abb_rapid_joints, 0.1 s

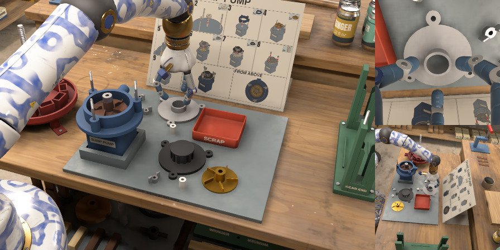R joints 14 63 5 52 -5 65 -65, 674 -131 869, 1 0 -100, 57 82 0, 54, tips 0 -35 146, 30 17 146, -31 18 146. Torso joints 537. Base. Camera -247 -452 1530, 75 24 -62, 31 -95 1
MoveAbsJ [14.0,62.8,4.8,51.5,-4.7,65.4,-64.9], vmax, fine, tool0;
g_MoveTo 54.2;
Set_thumb [0.0,-35.0,146.2];
Set_index [30.4,17.3,146.2];
Set_middle [-30.6,17.6,146.1];
Set_torso [537.2];
Set_base [0.0,0.0,0.0];

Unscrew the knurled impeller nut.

MoveAbsJ [12.3,59.2,0.8,51.1,-0.8,69.1,-44.7], vmax, fine, tool0;
g_MoveTo 55.1;
Set_thumb [0.0,-35.5,146.2];
Set_index [30.3,17.0,146.1];
Set_middle [-31.0,17.7,146.1];
